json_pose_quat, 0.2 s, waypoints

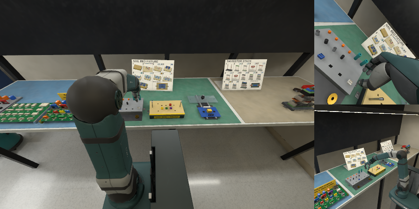R 70 -517 144, -3 0 -100, 4 -100 0, 25, tips 15 27 124, 21 66 125, 4 66 125. Base. Head -92 43. Camera -63 90 648, -2 -73 -68, -100 3 0
{"arm": {"position": [0.070, -0.517, 0.144], "rotation": [0.001, 1.000, 0.020, -0.017], "gripper": 0.025, "thumb": [0.015, 0.027, 0.124], "index": [0.021, 0.066, 0.125], "middle": [0.004, 0.066, 0.125]}, "base": [0.000, 0.000, 0.000], "head": [-1.599, 0.752]}

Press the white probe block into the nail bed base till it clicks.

{"arm": {"position": [0.072, -0.516, 0.113], "rotation": [0.001, 1.000, 0.007, -0.008], "middle": [0.004, 0.067, 0.125]}}
